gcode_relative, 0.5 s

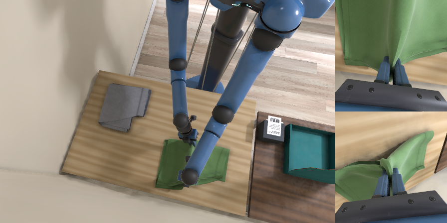R 488 210 104, 6 46 -89, -38 83 40, 12. L 661 290 91, 0 0 -100, -41 91 0, 14. Base. Camera 736 248 1280, -25 -21 -94, -61 79 -2

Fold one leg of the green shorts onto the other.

T1 G91 G1 X-0.1 Y0.2 Z52.8 A0.0 B0.0 C0.0 S6.1
T2 G91 G1 X-0.6 Y0.0 Z52.3 A0.3 B0.1 C0.0 S5.3
